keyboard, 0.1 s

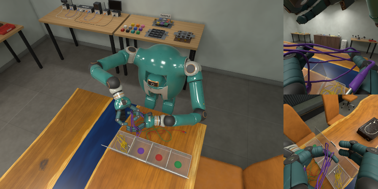R -90 813 516, 38 61 -69, -88 0 -48, 36, tips 0 -27 129, 12 26 130, -12 26 131. L -110 887 582, -100 -7 0, 0 1 100, 89, tips 0 53 146, 12 -52 146, -12 -52 147. Base. Camera 2017, -3 75 66, 100 4 0

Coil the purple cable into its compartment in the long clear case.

R> r1 w1
